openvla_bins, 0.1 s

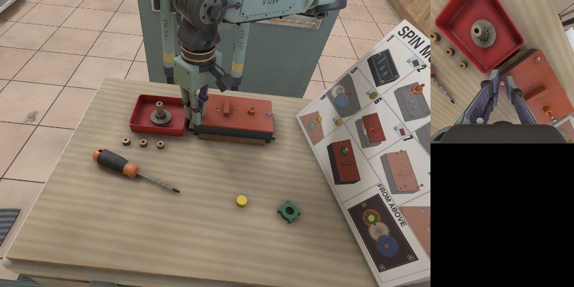R -43 -73 617, -7 63 78, 68 -54 50, 14. Base. Camera 516, 7 -63 -78

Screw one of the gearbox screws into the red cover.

127 129 127 131 99 93 29 128 128 128
